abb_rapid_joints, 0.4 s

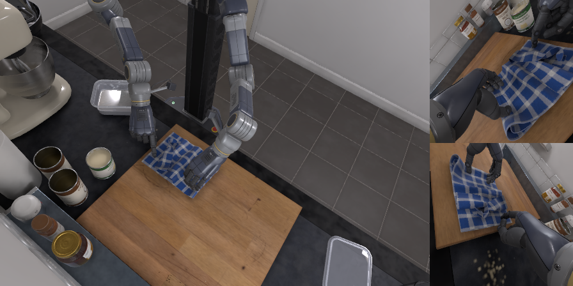R joints -23 72 -81 37 58 -43 22, 564 249 937, 4 3 -100, 71 71 5, 0, tips 33 78 95, 29 110 121, 5 40 64, -10 38 59, -22 37 54. L joints 51 49 -25 59 47 -78 -48, 567 467 947, 1 0 -100, -95 32 -1, 52, tips 15 -14 124, 22 -81 125, 4 -80 125, -12 -80 121, -28 -83 109. Torso joints 655. Camera 918 659 1754, -50 -23 -83, -57 81 12
T_ROB_R: MoveAbsJ [-23.0,72.2,-81.2,36.8,58.0,-42.7,22.0], vmax, fine, tool0;
T_ROB_R: g_MoveTo 0.0;
T_ROB_R: Set_thumb [32.9,78.3,94.9];
T_ROB_R: Set_index [28.7,110.1,121.1];
T_ROB_R: Set_middle [5.4,40.4,64.1];
T_ROB_R: Set_ring [-10.2,37.9,58.8];
T_ROB_R: Set_little [-22.2,37.1,54.3];
T_ROB_L: MoveAbsJ [51.3,48.7,-25.0,58.9,46.8,-78.3,-47.8], vmax, fine, tool0;
T_ROB_L: g_MoveTo 51.8;
T_ROB_L: Set_thumb [15.1,-13.6,124.2];
T_ROB_L: Set_index [21.6,-80.6,124.8];
T_ROB_L: Set_middle [4.3,-80.2,125.0];
T_ROB_L: Set_ring [-12.5,-80.5,120.9];
T_ROB_L: Set_little [-27.9,-83.1,109.0];
Set_torso [655.2];

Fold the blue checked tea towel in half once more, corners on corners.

T_ROB_R: MoveAbsJ [-23.2,72.3,-81.1,36.4,58.2,-42.8,21.6], vmax, fine, tool0;
T_ROB_R: Set_thumb [33.4,77.8,95.2];
T_ROB_R: Set_index [29.0,110.0,121.0];
T_ROB_R: Set_middle [5.4,40.6,64.2];
T_ROB_R: Set_ring [-10.4,38.0,58.7];
T_ROB_R: Set_little [-22.0,37.1,54.2];
T_ROB_L: MoveAbsJ [52.3,47.8,-24.4,60.0,44.1,-76.5,-43.5], vmax, fine, tool0;
T_ROB_L: g_MoveTo 52.8;
T_ROB_L: Set_thumb [15.4,-13.0,124.4];
T_ROB_L: Set_index [21.7,-80.5,124.7];
T_ROB_L: Set_middle [4.2,-80.1,125.2];
T_ROB_L: Set_ring [-12.5,-80.4,121.9];
T_ROB_L: Set_little [-27.7,-82.3,109.7];
